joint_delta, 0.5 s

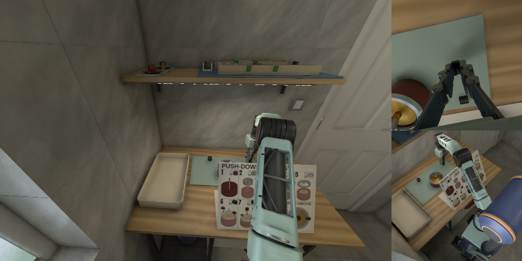R joints 24 56 -2 60 2 64 -22, 616 -277 76, 0 0 -100, -8 -100 0, 15. Torso joints 328. Base. Camera 10 128 687, 85 -7 -52, -8 -100 0

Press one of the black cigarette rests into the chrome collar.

R512441547567461495317485 B500500500
